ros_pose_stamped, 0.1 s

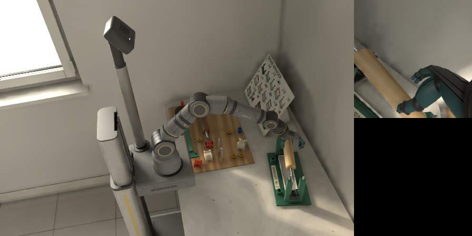R 639 -79 968, 0 0 -100, 98 -18 0, 62, tips 13 2 105, 18 77 105, 3 77 105. Base. Camera 102 -1190 2283, 2 74 -67, 98 -14 -12
pose: {position: {x: 0.6394, y: -0.0786, z: 0.9678}, orientation: {x: 0.769, y: 0.640, z: -0.001, w: 0.000}}
gripper: {position: 0.0624}
thumb: {thumb_x: 0.0127, thumb_y: 0.0020, thumb_z: 0.1047}
index: {index_x: 0.0176, index_y: 0.0772, index_z: 0.1053}
middle: {middle_x: 0.0032, middle_y: 0.0769, middle_z: 0.1054}
base: {forward: 0.0000, left: 0.0000, turn_left: 0.000}

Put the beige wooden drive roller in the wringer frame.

pose: {position: {x: 0.6395, y: -0.0687, z: 0.9679}, orientation: {x: 0.774, y: 0.633, z: -0.001, w: 0.001}}
gripper: {position: 0.0677}
thumb: {thumb_x: 0.0128, thumb_y: -0.0013, thumb_z: 0.1046}
index: {index_x: 0.0176, index_y: 0.0796, index_z: 0.1051}
middle: {middle_x: 0.0032, middle_y: 0.0794, middle_z: 0.1052}
base: {forward: 0.0000, left: 0.0001, turn_left: 0.000}
